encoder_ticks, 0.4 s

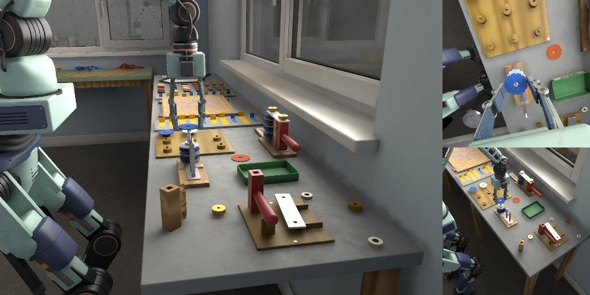R joints 26 26 25 122 -18 36 -78, 429 -29 128, 0 0 -100, 100 0 0, 56. Torso joints 336. Base. Camera 366 -1000 384, 15 93 -33, 99 -16 -1
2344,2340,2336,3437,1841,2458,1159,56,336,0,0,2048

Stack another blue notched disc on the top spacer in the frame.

2322,2379,2311,3441,1812,2416,1184,50,336,0,0,2048
